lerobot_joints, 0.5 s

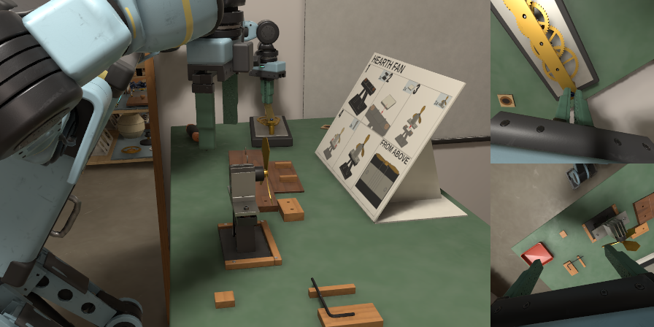R joints 5 109 62 123 -56 106 -108, 344 -342 255, 0 0 -100, 34 94 0, 110. L joints 144 60 -117 68 103 -87 46, 564 533 90, 0 0 -100, -66 75 0, 8. Torso joints 336. Base. Camera 295 -997 440, 12 93 -34, 99 -13 -2
{"right_j1.pos": 5.3, "right_j2.pos": 109.1, "right_j3.pos": 61.5, "right_j4.pos": 123.4, "right_j5.pos": -55.7, "right_j6.pos": 106.2, "right_j7.pos": -107.7, "right_grip.pos": 100, "left_j1.pos": 143.7, "left_j2.pos": 60.2, "left_j3.pos": -116.5, "left_j4.pos": 67.5, "left_j5.pos": 102.5, "left_j6.pos": -87.4, "left_j7.pos": 46.0, "left_grip.pos": 7, "t1.pos": 335.8, "forward.pos": 0.0, "left.pos": 0.0, "turn_left.pos": 0.0}

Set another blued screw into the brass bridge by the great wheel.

{"right_j1.pos": 5.3, "right_j2.pos": 109.2, "right_j3.pos": 61.5, "right_j4.pos": 123.3, "right_j5.pos": -55.7, "right_j6.pos": 106.2, "right_j7.pos": -107.7, "right_grip.pos": 100, "left_j1.pos": 142.0, "left_j2.pos": 60.6, "left_j3.pos": -113.4, "left_j4.pos": 67.4, "left_j5.pos": 101.0, "left_j6.pos": -88.3, "left_j7.pos": -12.1, "left_grip.pos": 0, "t1.pos": 335.2, "forward.pos": 0.1, "left.pos": 0.0, "turn_left.pos": 0.0}
